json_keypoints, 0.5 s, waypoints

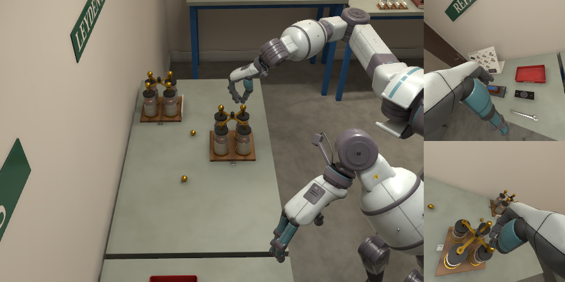R 349 -725 228, 1 0 -100, 45 -89 1, 1, tips 22 47 153, 30 67 154, 5 70 154. L 776 -32 402, 0 0 -100, -100 0 0, 119, tips 22 14 152, 30 -130 154, 6 -130 154. Base. Camera 1322 352 1243, -46 -60 -65, -79 62 -1
{"right": {"points": [348.4, -724.6, 348.1, 344.4, -715.7, 228.1, 353.8, -734.6, 228.2], "thumb": [21.5, 47.0, 152.6], "index": [30.3, 66.9, 154.4], "middle": [5.3, 70.2, 154.0]}, "left": {"points": [776.6, -31.6, 522.3, 706.7, -31.5, 402.5, 845.7, -31.5, 402.1], "thumb": [21.5, 13.6, 151.9], "index": [29.9, -129.6, 153.6], "middle": [5.8, -130.2, 154.5]}, "base": [0.0, 0.0, 0.000]}

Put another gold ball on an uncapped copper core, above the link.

{"right": {"points": [531.6, -696.8, 301.5, 515.2, -676.0, 181.5, 547.6, -718.4, 181.5], "thumb": [21.4, 30.9, 152.6], "index": [30.3, 84.6, 154.4], "middle": [6.3, 84.6, 154.1]}, "left": {"points": [777.6, -31.0, 521.5, 707.7, -31.0, 401.7, 846.7, -31.0, 401.2]}}
